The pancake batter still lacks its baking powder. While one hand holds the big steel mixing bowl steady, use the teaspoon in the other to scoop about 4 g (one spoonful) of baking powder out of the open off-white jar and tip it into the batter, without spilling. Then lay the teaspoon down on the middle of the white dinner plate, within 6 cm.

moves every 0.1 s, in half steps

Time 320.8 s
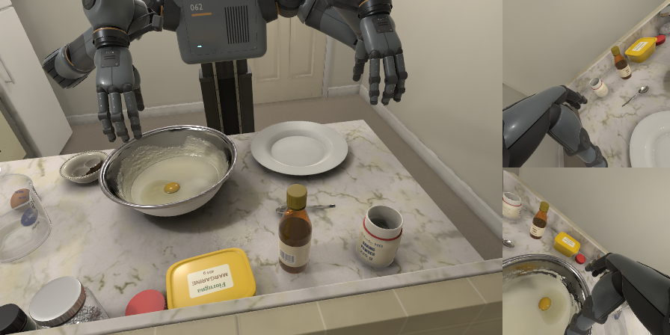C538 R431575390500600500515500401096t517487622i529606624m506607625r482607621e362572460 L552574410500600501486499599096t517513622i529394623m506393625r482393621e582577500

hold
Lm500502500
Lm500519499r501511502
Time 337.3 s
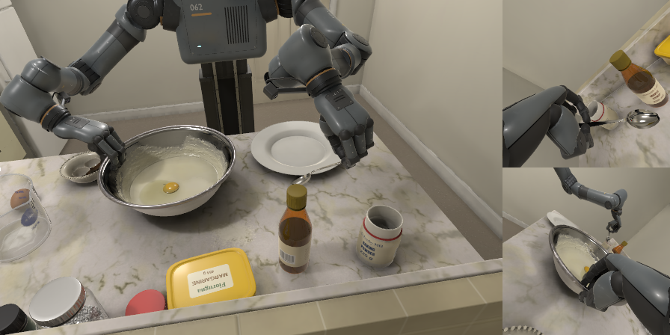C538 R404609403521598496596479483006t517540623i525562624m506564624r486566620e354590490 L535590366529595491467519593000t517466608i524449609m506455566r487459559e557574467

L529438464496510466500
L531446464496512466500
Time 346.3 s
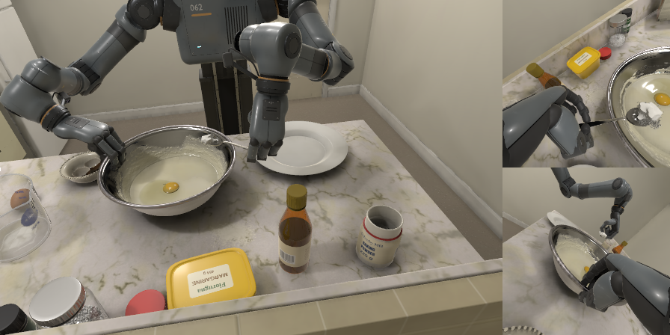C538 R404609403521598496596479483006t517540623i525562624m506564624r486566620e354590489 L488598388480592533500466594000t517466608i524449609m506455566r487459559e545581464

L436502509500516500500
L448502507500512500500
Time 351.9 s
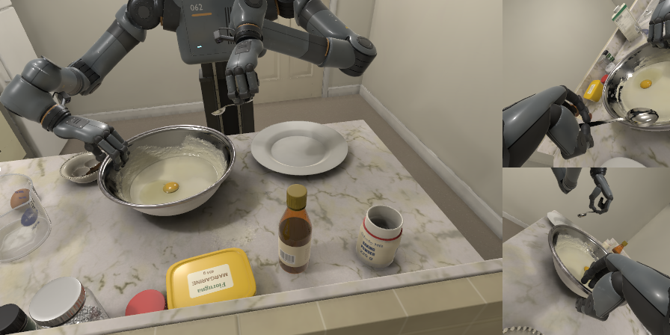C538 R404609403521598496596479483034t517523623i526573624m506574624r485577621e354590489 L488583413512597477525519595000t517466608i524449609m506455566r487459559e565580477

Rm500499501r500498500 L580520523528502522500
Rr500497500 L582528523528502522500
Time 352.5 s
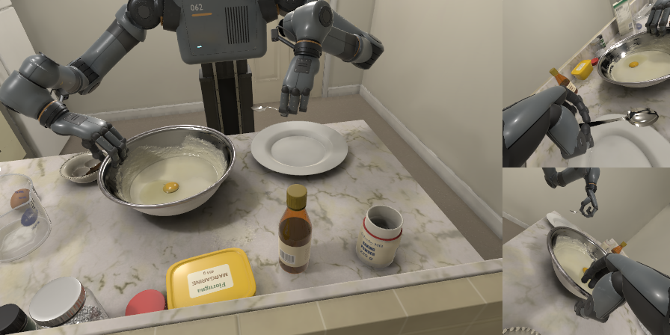C538 R404606403520598496596479483036t517521623i526573624m506574625r485574621e354589489 L514597422490599504526499597000t517466608i524449609m506455566r487459559e579586506

R486446502 L562582519510502508500
R478436504 L556584517510502506500
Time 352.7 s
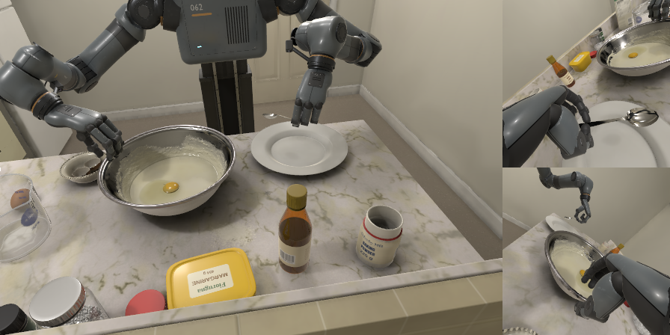C538 R402600403520598496596479483036t517521623i526573624m506574625r485574621e353587488 L520606424486599508527496596000t517466608i524449609m506455566r487459559e581587515

R470428504 L550582515508500504500
R466430504 L534574510504500502500
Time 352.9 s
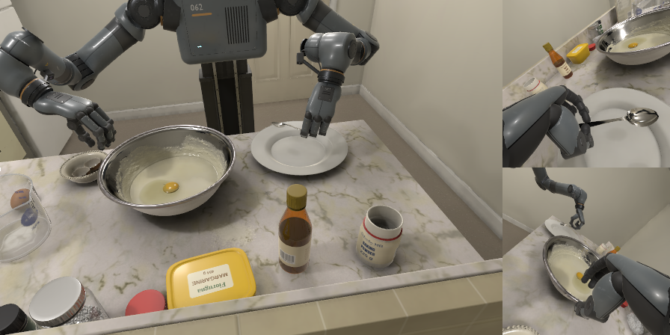C538 R399592404520598496596479483036t517521623i526573624m506574625r485574621e351584487 L526615426484598511527493596000t517466608i524449609m506455566r487459559e581588521

R468438506 L516564506502500500500
R476454504 L504554502502500500500
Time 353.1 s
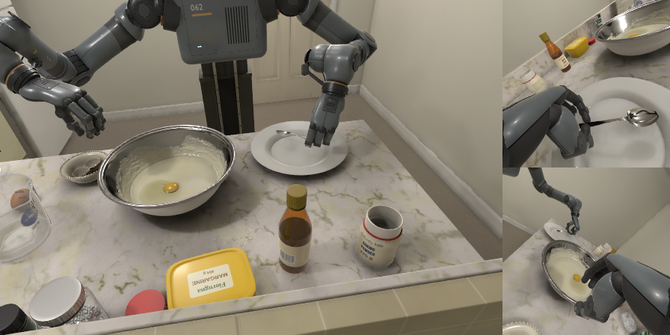C538 R395585404520598496596479483036t517521623i526573624m506574625r485574621e350581486 L528622427484598512527492596000t517466608i524449609m506455566r487459559e580589524

R484472502 L502546500
R492488500 L500536500
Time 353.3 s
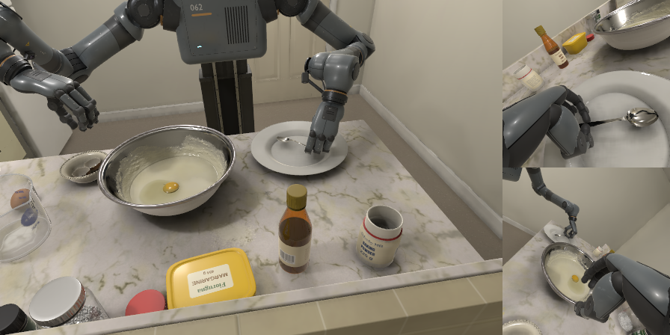C538 R393582405520598496596479483036t517521623i526573624m506574625r485574621e350580485 L528627427484598513528492596000t517466608i524449609m506455566r487459559e579591525

R498496500 L500524500
hold
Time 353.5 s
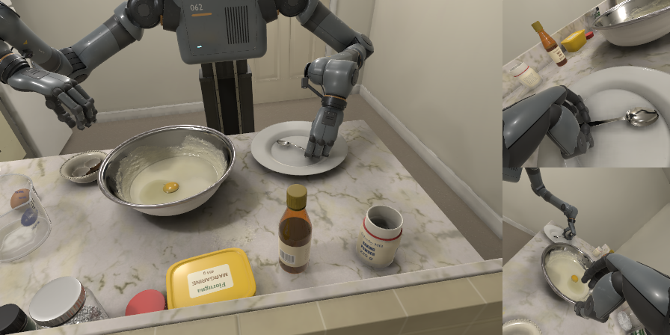C538 R393582405520598496596479483036t517521623i526573624m506574625r485574621e350579485 L528630427484598513528492596000t517466608i524449609m506455566r487459559e579592526

hold
L500500500
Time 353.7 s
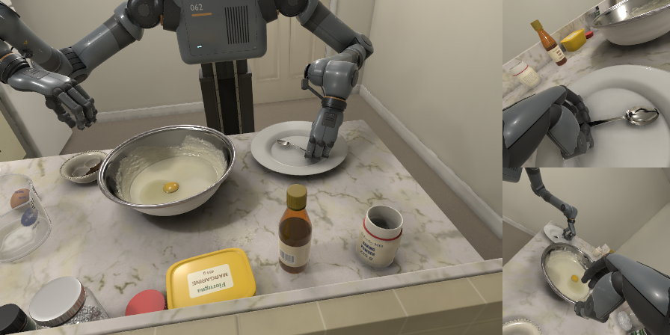C538 R393582405520598496596479483036t517521623i526573624m506574625r485574621e350579485 L528630427484598513527492596000t517466608i524449609m506455566r487459559e579592526

hold
hold
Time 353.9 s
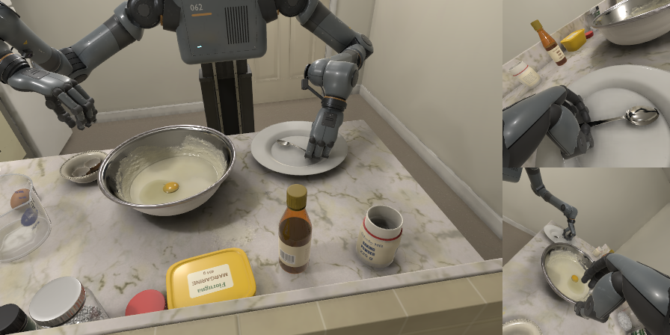C538 R393582405520598496596479483036t517521623i526573624m506574625r485574621e350579485 L528631427484598513527492596000t517466608i524449609m506455566r487459559e579592526

hold
Lt501497499i500501500
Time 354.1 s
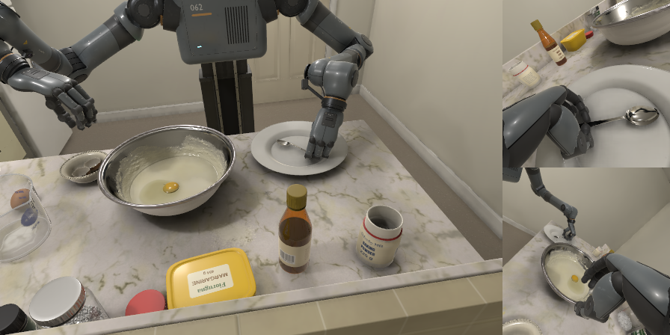C538 R393582405520598496596479483036t517521623i526573624m506574625r485574621e350579485 L528631427484598513527492596000t517466608i524449609m506455566r487459559e579592526

Lt499500500i500501500
Lt500501500i500499500
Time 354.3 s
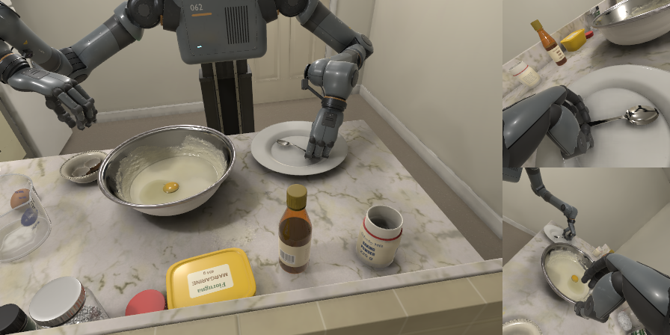C538 R393582405520598496596479483036t517521623i526573624m506574625r485574621e350579485 L528631427484598513527492596000t517466608i524449609m506455566r487459559e579592526

Lt500502500i500498500
Lt500503500i500497500
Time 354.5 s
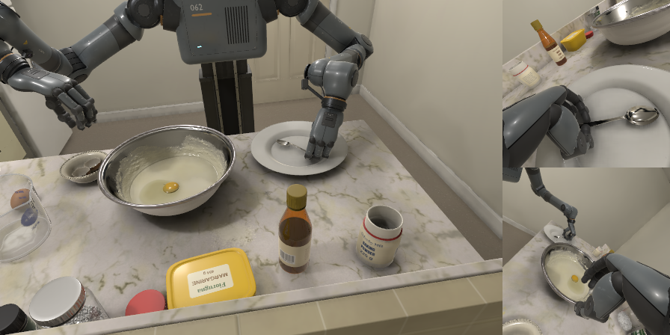C538 R393582405520598496596479483036t517521623i526573624m506574625r485574621e350579485 L528631427484598513527492596000t517467608i524448609m506455566r487459559e579592526

Lt501505500i501491500m500500503r500501502
Lt500509501i501488500m500501505r500501505
